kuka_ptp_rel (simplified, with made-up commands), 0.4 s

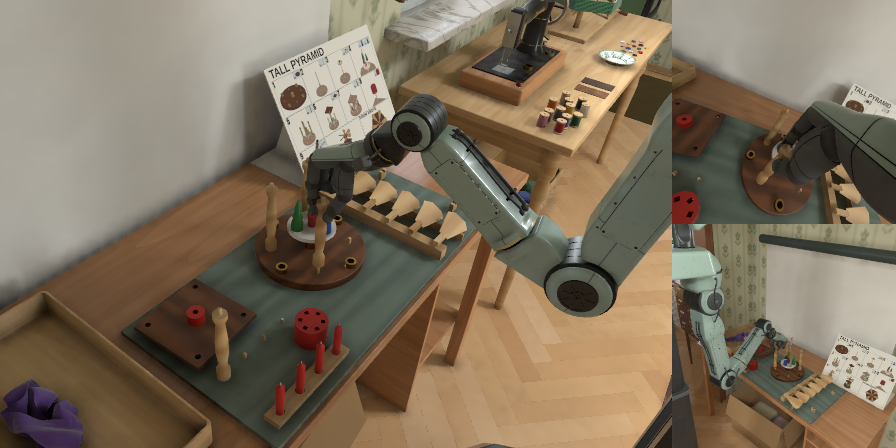R joints -14 2 123 -4 -86 21, 560 130 183, 5 17 -98, 99 -10 4, 2, tips 20 41 148, 22 69 150, 8 54 76, -13 52 67. Torso joints 703. Base. Camera 30 777 821, 48 -62 -62, -75 -66 8

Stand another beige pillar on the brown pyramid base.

PTP_REL {A1 0.04, A2 -0.37, A3 -0.97, A4 0.02, A5 1.34, A6 0.07}
GRIP(0.3)
